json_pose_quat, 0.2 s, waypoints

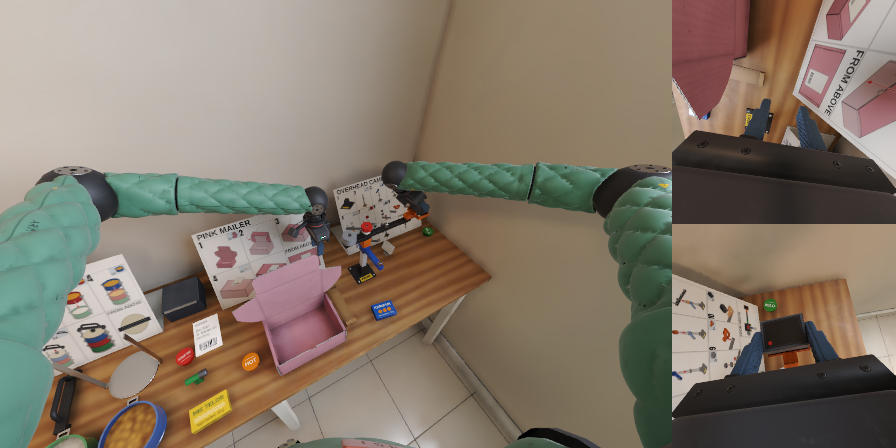R 839 -365 281, 21 -61 -77, -91 -42 9, 57. L 720 20 202, 0 0 -100, 91 41 0, 37. Base. Camera 150 -8 863, 72 -5 -69, -7 -100 0
{"right": {"position": [0.839, -0.365, 0.281], "rotation": [0.218, 0.799, -0.495, 0.263], "gripper": 0.057}, "left": {"position": [0.720, 0.020, 0.202], "rotation": [0.002, -0.542, -0.840, 0.000], "gripper": 0.037}, "base": [0.000, 0.000, 0.000]}

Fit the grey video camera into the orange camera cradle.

{"right": {"position": [0.838, -0.364, 0.279], "rotation": [0.216, 0.786, -0.496, 0.299], "gripper": 0.047}}
